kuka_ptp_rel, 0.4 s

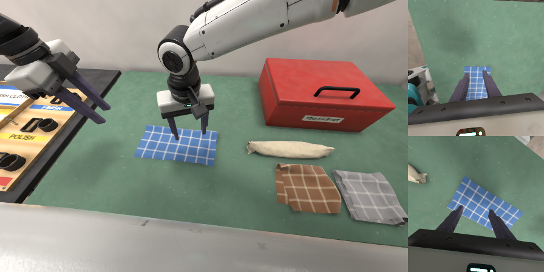R joints 122 -8 -122 87 124 -59 57, 417 81 895, 7 3 -100, -36 93 0, 78. L joints 96 76 -79 112 103 -95 -43, 406 331 971, 8 -18 -98, 99 16 5, 40. Torso joints 310. Base. Head 6 54. Camera 142 7 1268, 58 6 -81, 10 -99 0

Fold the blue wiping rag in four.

R: PTP_REL {A1 -6.83, A2 -4.29, A3 2.51, A4 -9.00, A5 -2.21, A6 -4.98, A7 9.86}
R: GRIP(80.9)
L: PTP_REL {A1 0.06, A2 -0.03, A3 0.03, A4 -0.04, A5 0.05, A6 -0.08, A7 0.01}
